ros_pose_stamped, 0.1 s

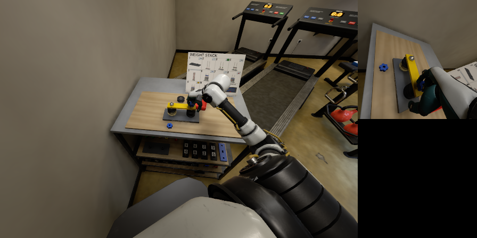R 460 -353 1023, 1 0 -100, 97 26 1, 33, tips 15 15 124, 16 82 126, 7 44 74, -10 40 66, -21 39 59. Base. Head -28 49. Camera 65 -41 1506, 57 -31 -77, -47 -88 0
pose: {position: {x: 0.4599, y: -0.3528, z: 1.0231}, orientation: {x: 0.610, y: 0.792, z: 0.001, w: 0.003}}
gripper: {position: 0.0332}
thumb: {thumb_x: 0.0149, thumb_y: 0.0148, thumb_z: 0.1242}
index: {index_x: 0.0158, index_y: 0.0822, index_z: 0.1257}
middle: {middle_x: 0.0066, middle_y: 0.0438, middle_z: 0.0745}
ring: {ring_x: -0.0099, ring_y: 0.0402, ring_z: 0.0659}
little: {little_x: -0.0215, little_y: 0.0387, little_z: 0.0595}
base: {forward: 0.0000, left: 0.0000, turn_left: 0.000}
head: {pan: -0.494, tilt: 0.861}

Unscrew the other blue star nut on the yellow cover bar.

pose: {position: {x: 0.4511, y: -0.3596, z: 1.0229}, orientation: {x: 0.630, y: 0.776, z: -0.001, w: 0.003}}
gripper: {position: 0.0275}
thumb: {thumb_x: 0.0149, thumb_y: 0.0149, thumb_z: 0.1242}
index: {index_x: 0.0154, index_y: 0.0708, index_z: 0.1246}
middle: {middle_x: 0.0066, middle_y: 0.0438, middle_z: 0.0746}
ring: {ring_x: -0.0099, ring_y: 0.0401, ring_z: 0.0660}
little: {little_x: -0.0210, little_y: 0.0391, little_z: 0.0595}
base: {forward: -0.0001, left: 0.0001, turn_left: 0.000}
